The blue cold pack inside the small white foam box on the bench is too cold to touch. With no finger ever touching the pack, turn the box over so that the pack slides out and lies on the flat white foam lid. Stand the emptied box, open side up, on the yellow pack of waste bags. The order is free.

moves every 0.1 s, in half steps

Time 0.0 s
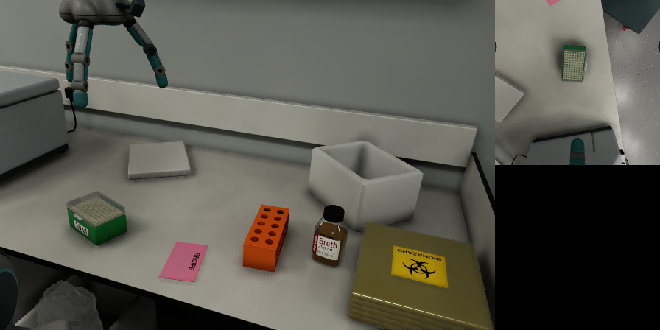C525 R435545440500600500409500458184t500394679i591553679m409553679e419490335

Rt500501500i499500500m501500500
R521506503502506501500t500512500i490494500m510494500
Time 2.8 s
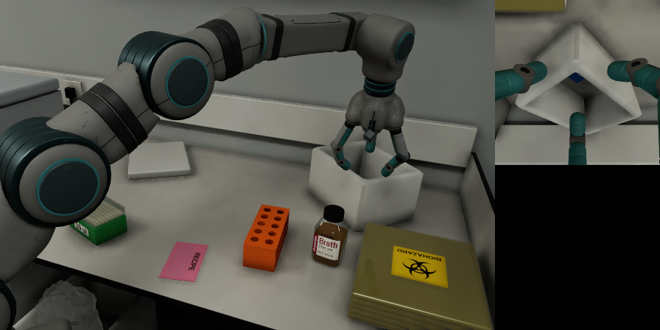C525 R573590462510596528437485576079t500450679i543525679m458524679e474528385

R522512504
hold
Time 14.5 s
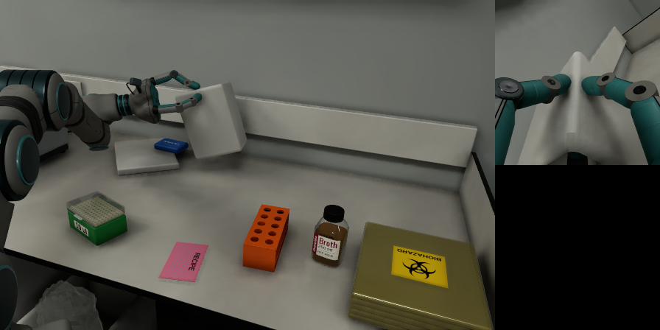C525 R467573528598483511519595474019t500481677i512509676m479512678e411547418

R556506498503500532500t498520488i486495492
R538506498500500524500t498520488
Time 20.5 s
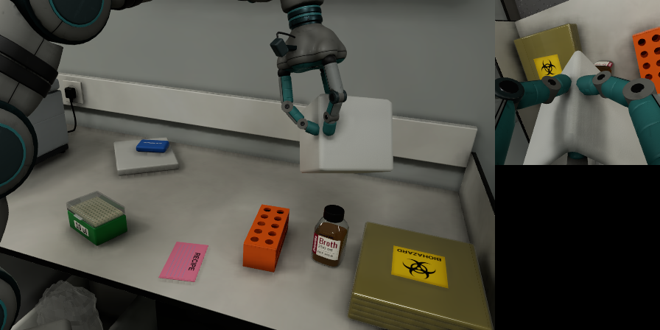C525 R537560424519593469466535587016t500481677i511502673m480512678e446503372

R551534429522530504500t497520489i488497494
R551534429523530502500t497519489
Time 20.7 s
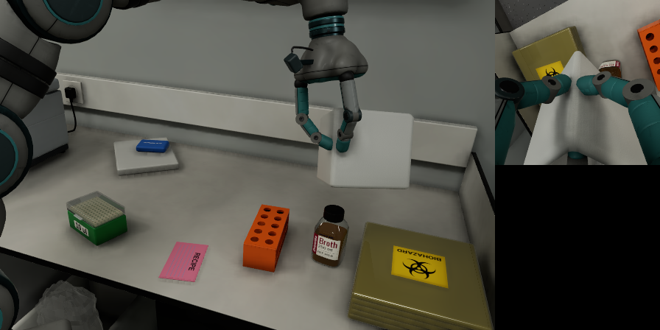C525 R543564416514596476476527593016t500481677i511502674m480512678e448502368

R549536432524530500500t497520488
R548538434525528498500t498520488i481493487m527480479
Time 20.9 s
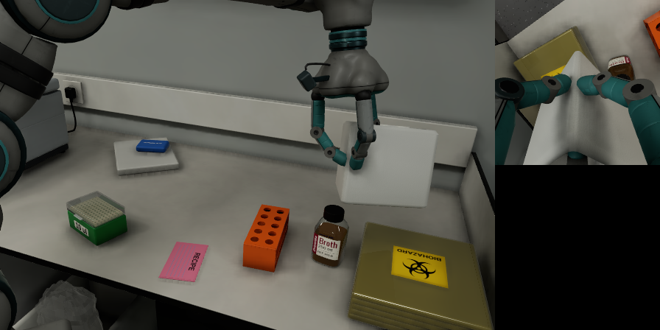C525 R548568409512598483487518597016t500481677i511503674m480511678e449501364

R548544439526528497500t498520488
R547548442526526497500t497519488i488496493m527478478
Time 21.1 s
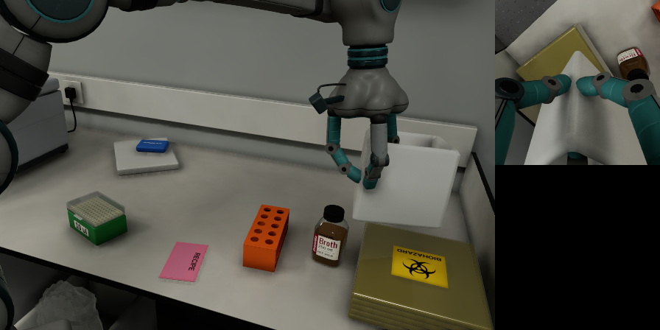C525 R553573403511599492497508600015t500481677i510502673m479512678e450500360

R545558446525526494500t497518489
R543572451523524493500t498520488i482493488m528480479
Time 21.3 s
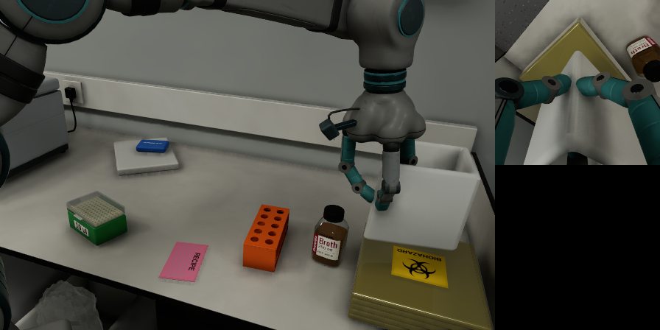C525 R558580397512599500507499600015t500481677i510502673m479511678e451500357

R529578467516516494500t498520488
R514578484506510496500t497518489i489497494m527479478
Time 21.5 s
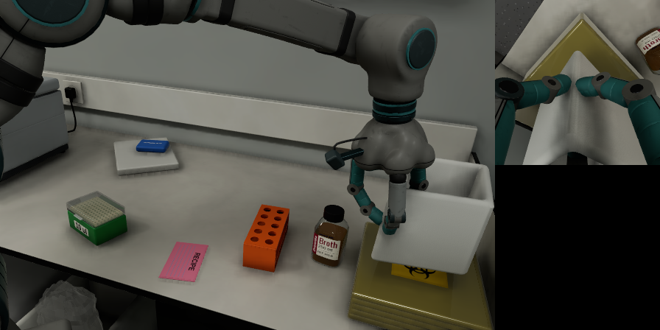C525 R561589394514599504513494599015t500481677i510502672m479511678e452501355

R504568495502504496500t498520489i482494489m529481479
R501554498t498520489
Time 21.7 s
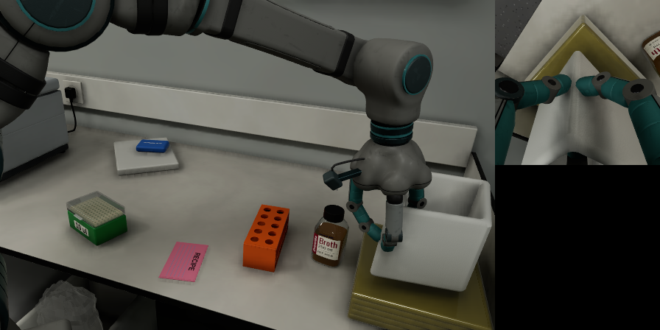C525 R562596394515599504514494599015t500481677i510502673m479512678e453502355

R500544500t497519489i489497494m528479478e506498505
R499536502t498519488i482493488m529480478
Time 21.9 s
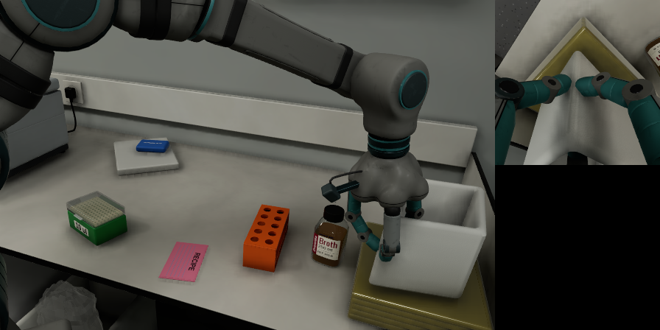C525 R562601394515599504514494599015t500481677i510502673m479512678e454502356

R499522502t497519489i489497494m528478478
R498506499t498519489i482493488m529481479
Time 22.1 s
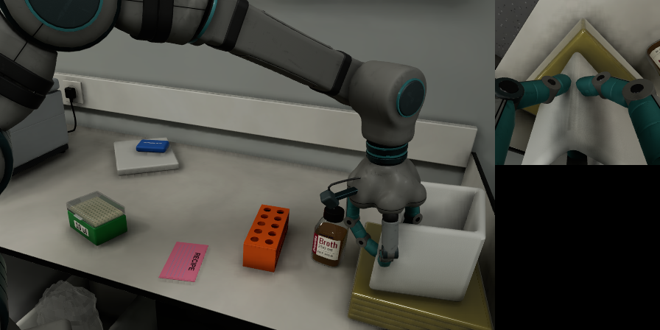C525 R562603394515599504513494599016t500481677i511502673m479511678e454502356

Rt498520489
Rt497519489i488496493m528480478
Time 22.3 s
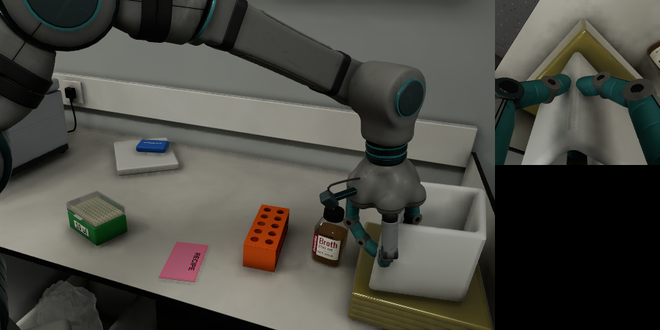C525 R561603394515599504513494599016t500481677i510502673m479511678e454502356

Rt497519489
Rt498520489i481493488m529482479
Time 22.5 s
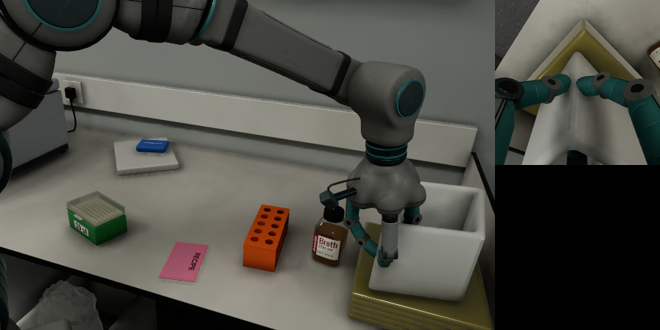C525 R561603394515599504513494599016t500481677i511502673m479511678e454502356

Rt499510495i490496495m515490491
Rt500499500i499500500m500500501
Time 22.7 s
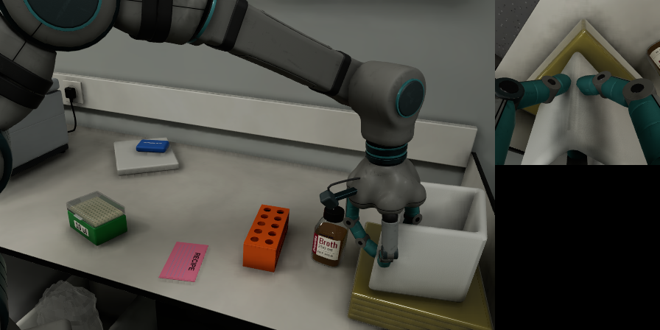C525 R561603394515599504513494599017t500480678i512502674m479511678e454502356

Rt500498500i501501500m498501500
Rt500496500i503502500m497502500
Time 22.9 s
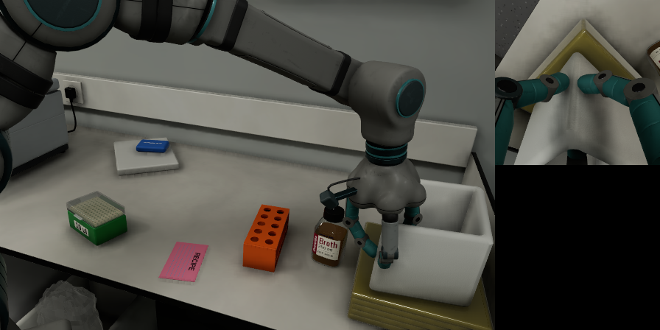C525 R561603394515599504513494599021t500478678i513503675m477512679e454502356

Rt500490500i511508501m492505499
Rt500486500i516513503m490506499
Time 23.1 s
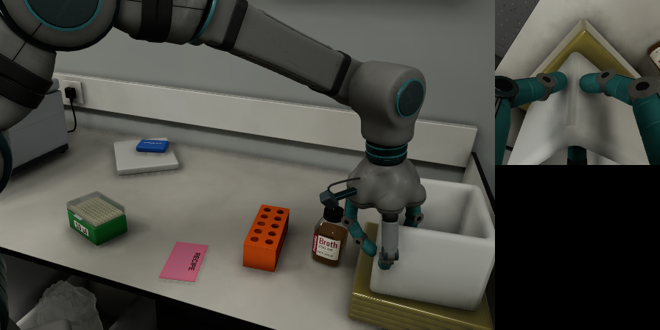C525 R561603394515599504513494599031t500473678i518507675m474515678e454502356

Rt500489501i515513504m491506500
R500500500t500495500i509508503m498502500
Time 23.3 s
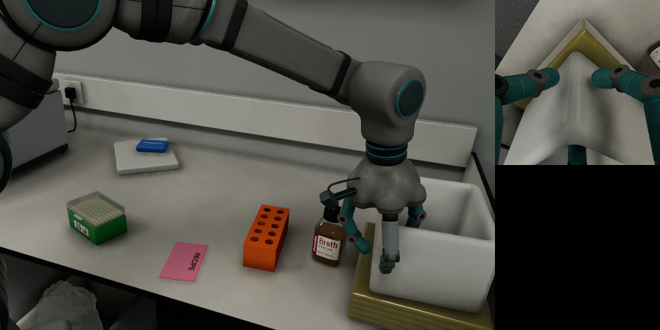C525 R561602394515599504513494599049t500465678i528515677m468518678e454502356

Rt500500501
Ri501501501
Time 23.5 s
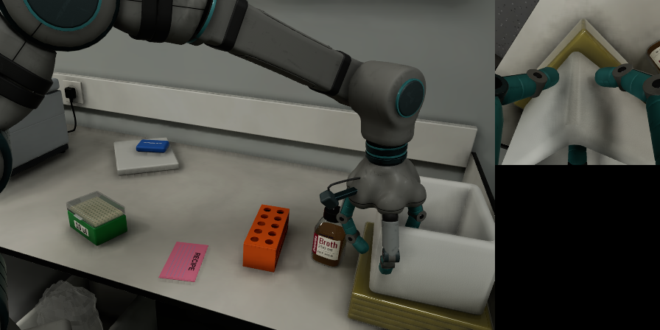C525 R561603394515599504513494599050t500465679i530517678m469518678e454502356

R500482500t500490501i509506501m492504501
R500452500
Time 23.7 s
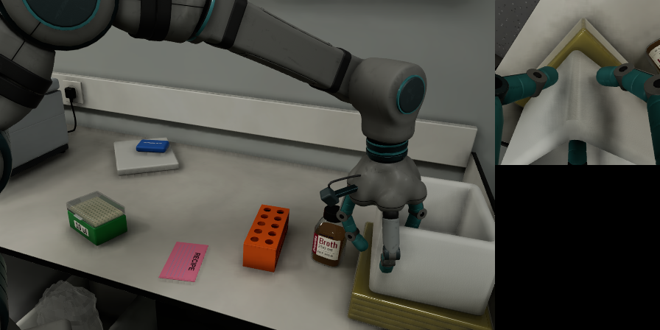C525 R561600394515599504513494599058t500461679i533519679m466519679e454501356

R500420500t500489499i510506500m491505500
R500404500t500494500i506504500m494504500
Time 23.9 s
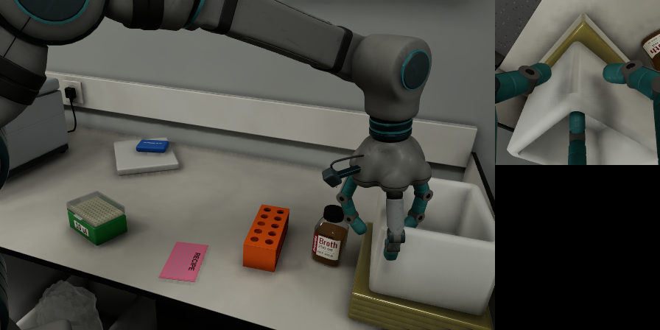C525 R561590394516599504513494599070t500455679i539523679m461522679e452500355

R496394498t500492500i508504500m492505500
R485396493t500492500i508504500m492505500
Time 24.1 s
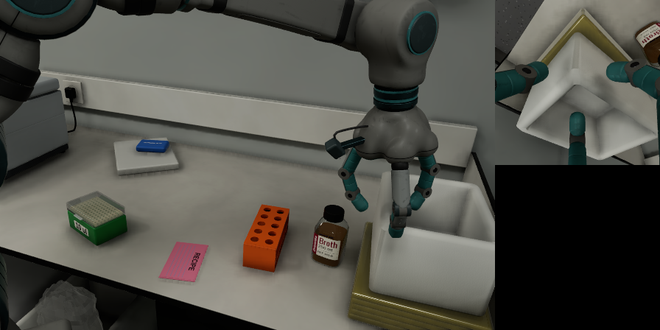C525 R561579394516599504513494599079t500450679i543525679m457525679e450499354

R475406488t500490500i509505500m491505500
R465422486t500491500i508505500m493504500
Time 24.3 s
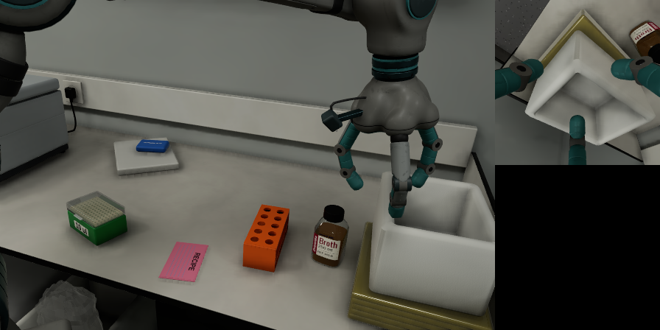C525 R559571392516599504513494599088t500446679i547527679m453527679e447497352

R470448488t500494500i505503500m495503500
R485478493
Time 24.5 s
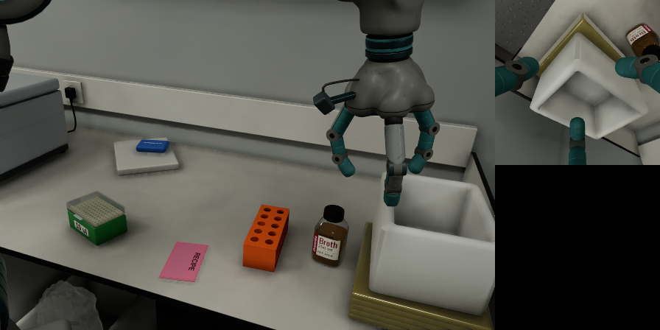C525 R555564391516599504513493599098t500441679i551529679m449529679e443495350

hold
hold
hold
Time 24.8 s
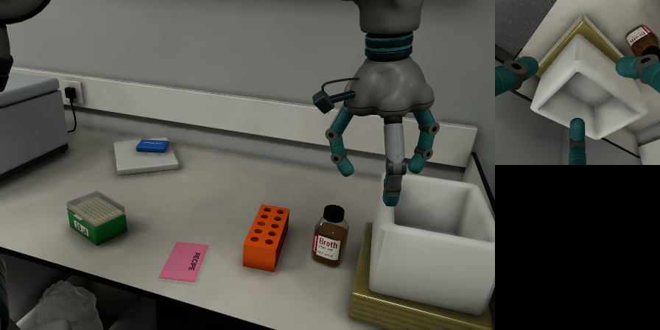C525 R555564391515599504513494599099t500440679i551530679m448530679e443495350

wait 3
R500502500
hold
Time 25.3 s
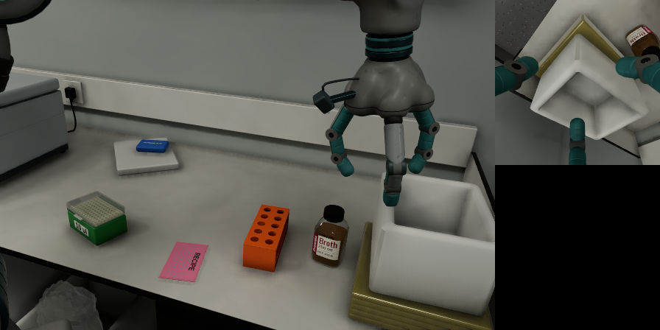C525 R555565391515599504513494599099t500440679i551530679m448530679e443495350

R500500500
hold
R497500505t500506500i495497500m505497500
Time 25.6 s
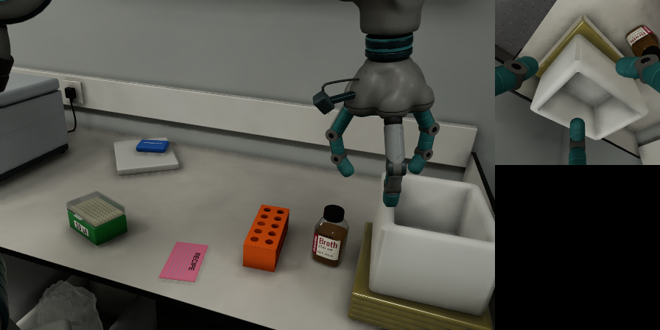C525 R555565391515599504513494599099t500440679i551530679m448530679e443495350

R480506524500494500500t500512500i490494500m510494500
R461514546502488501500t500512500i490494500m511494500
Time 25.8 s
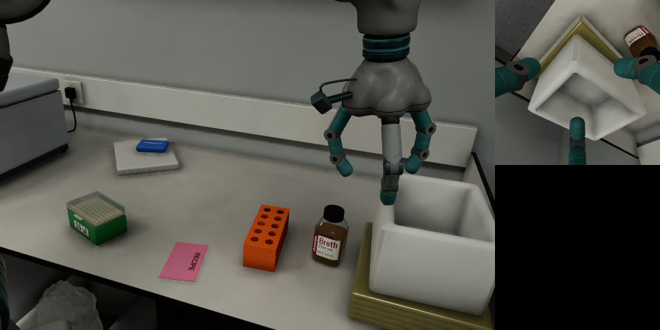C525 R554565392515599504513494599095t500443679i549528679m450529679e442495350

R445518565503484499500t500512500i489494500m511494500
R437520574503482499500t500513500i489494500m511494500
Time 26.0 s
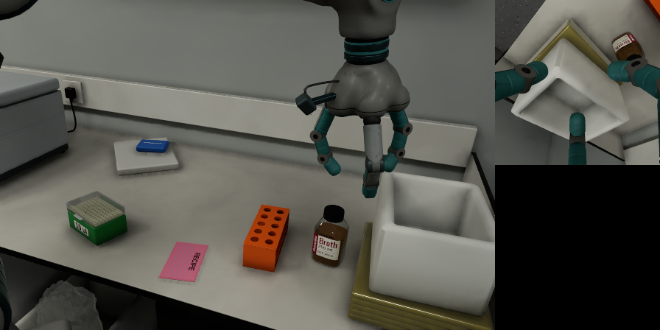C525 R547567400515599506506493600075t500453679i541524679m459524679e439495350

R433520577503482499500t500513500i489494500m511494500
R433518577503482499500t500513500i489494500m511494500
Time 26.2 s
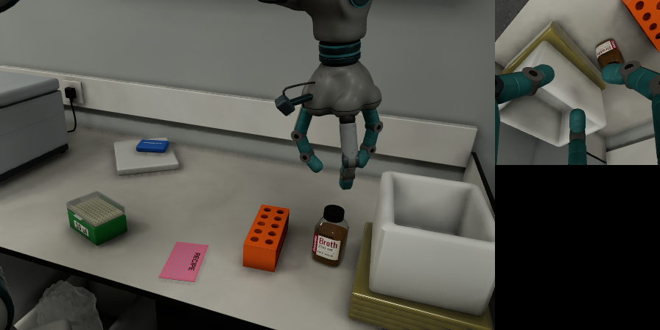C525 R540570408515599508499492600060t500461679i535520679m465520679e436494350

R432516579504482500500t500513500i489494500m511494500
R434516580504482500500t500513500i489494500m511494500
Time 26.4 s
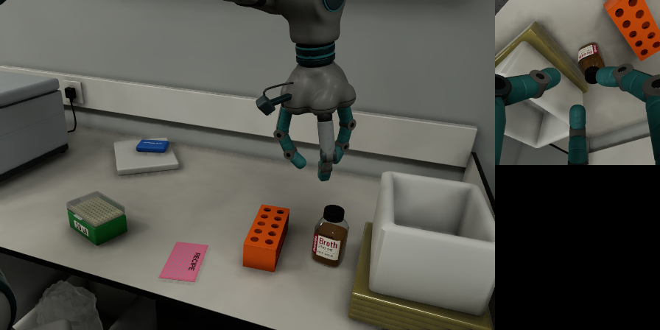C525 R533571417515598510492491599045t500469679i529517679m471517679e434494350

R435516578504480500500t500512500i489493500m511493500
R435516578504480500500t500506500i495497500m507496500
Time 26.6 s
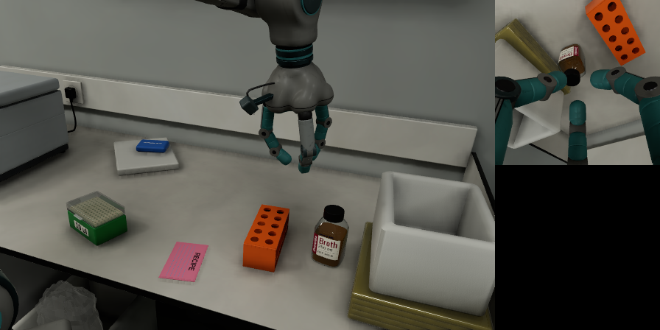C525 R526573426515598512485490598030t500477679i522513679m477513679e432494351

R432516579504482500500t500504499i495497499m505497499
R432514579504482500500t500503499i496498498m503498498
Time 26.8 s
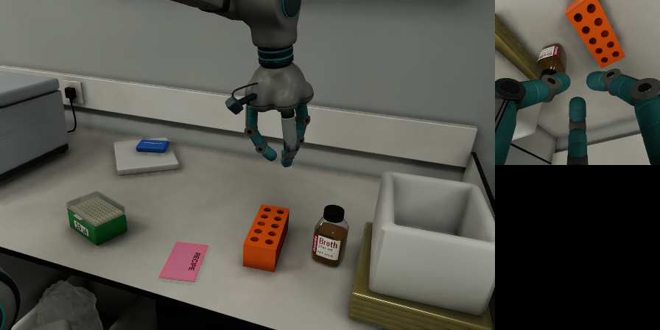C525 R518575435515598514478489597024t500480679i520511679m481511679e431494352

R433514577504482500500t500507497i492495496m508496496
R435514578504480500500t500502499i498498499m503498499
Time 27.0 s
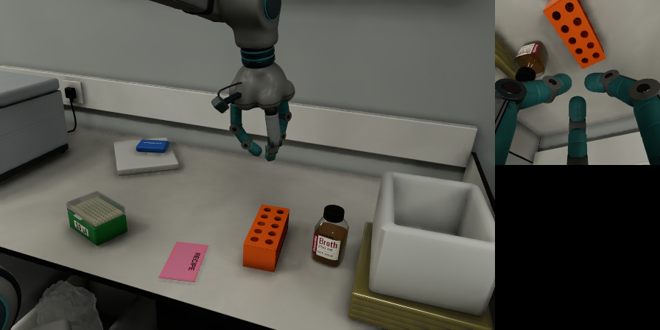C525 R511576443514598516471488595017t500482678i516510678m483510678e430494353

R434516580504480500500t500504498i494496497m507496497
R434516580504482500500t500497502i503502502m496502502
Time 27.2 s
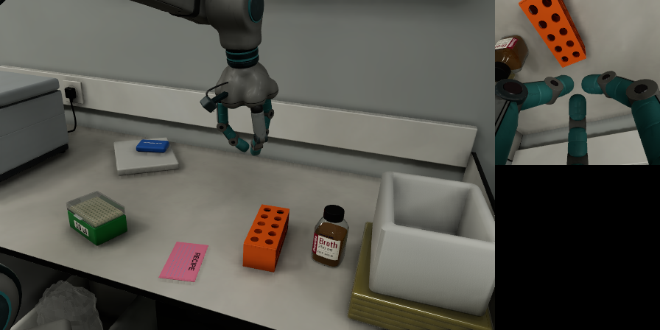C525 R504578452513597518464488593012t500484677i514508677m486508677e429494355

R435516578504482500500t500501500i498499500m501499500
R435516578504480500500t500497502i503502503m496502503
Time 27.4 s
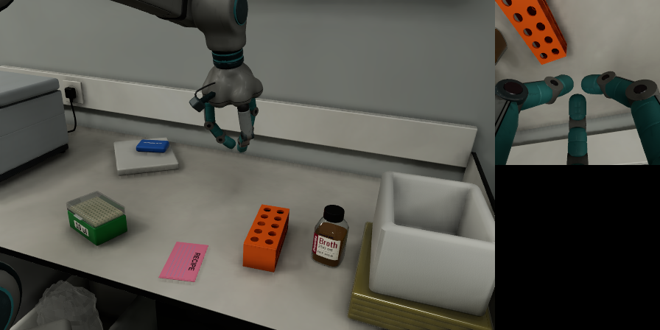C525 R496580461512597520458487590014t500483678i515508677m485508677e429495358

R435518578503480499500t500498501
R435518578503482499500
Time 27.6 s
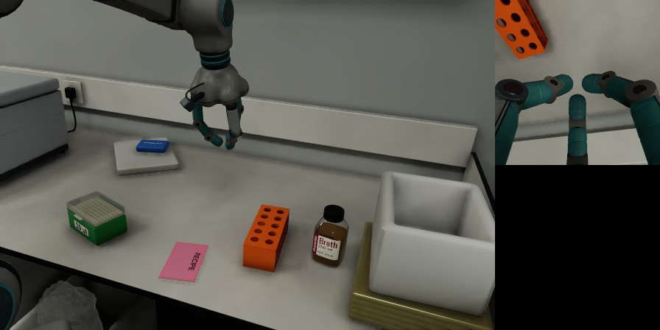C525 R489582469511597521451487586016t500482679i515509679m484509679e429496362

R435520578504482500500i501501500
R435524578504482500500
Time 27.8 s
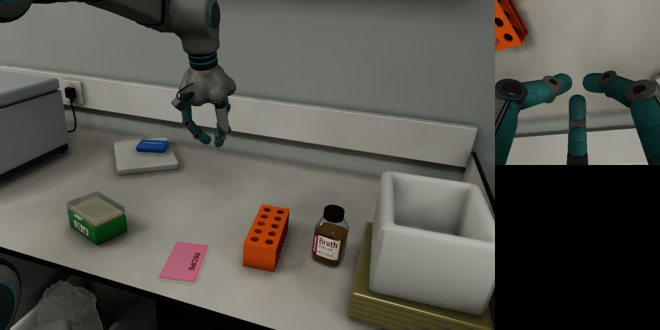C525 R482584478510597523446486583017t500482679i516509679m484509679e428498367

R435526578505482498500
R436526576505480498500
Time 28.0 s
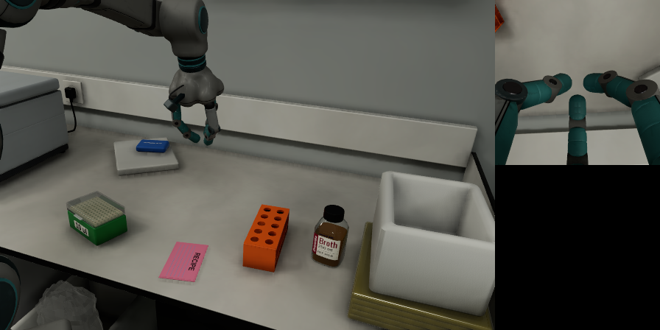C525 R475587487509596525440486579017t500482679i516509679m484509679e427500372

R436526576504480500500
R436530576504482500500
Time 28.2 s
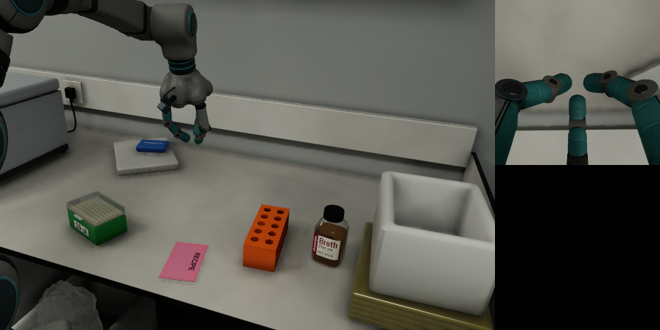C525 R469589493508596526436485575018t500482679i516509679m484509679e427502377

R437532574504482500500
R439534575504482500500
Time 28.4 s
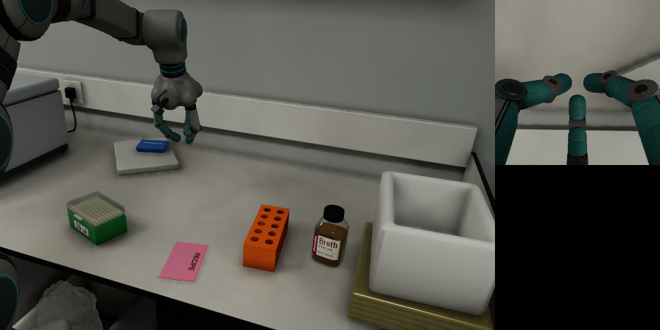C525 R460594503506596528429485569018t500482679i516509679m484509679e425505383

R439536575504482500500
R439538573504482500500
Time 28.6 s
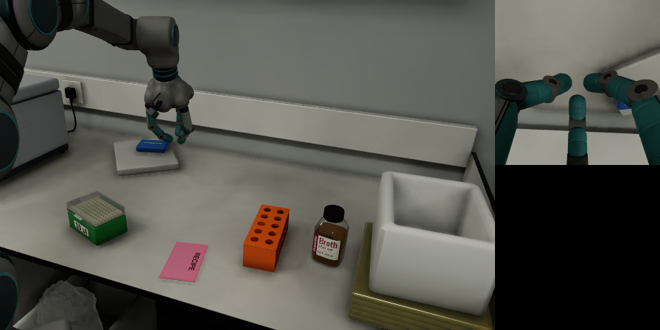C525 R454598512505596529425484564018t500482679i516509679m484509679e424509389

R439540573504482500500
R439542573504484500500
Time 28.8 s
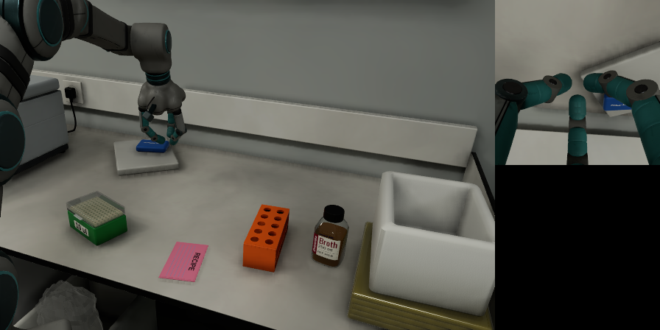C525 R447602520503595530421484559018t500482679i516509679m484509679e422514396

R440544571504484500500
R440544571504482500500
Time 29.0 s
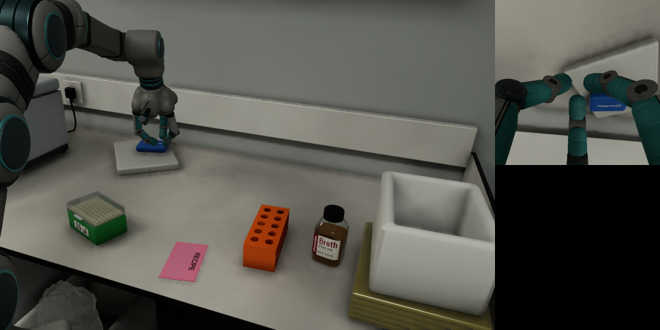C525 R440607528501595531417483553018t500482679i516509679m484509679e420520402

R442546572504482500500
R443546570504484500500
